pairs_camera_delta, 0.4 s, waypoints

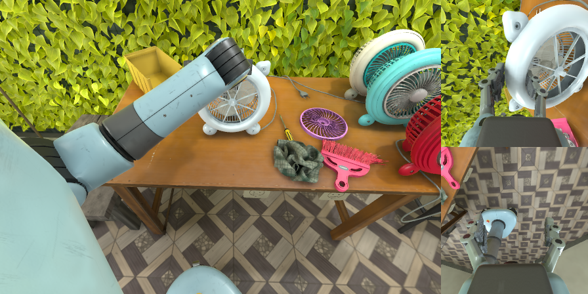R 490 137 249, 0 63 77, 68 56 -46, 104. L 40 -224 548, 13 -36 92, -4 93 37, 40. Camera 516, 0 -63 -77

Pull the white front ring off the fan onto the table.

R: position x=+0 y=+0 z=+0 | L: position x=-2 y=+5 z=+4 rotation rx=-0.6 ry=+0.0 rz=+0.0 grip=-40
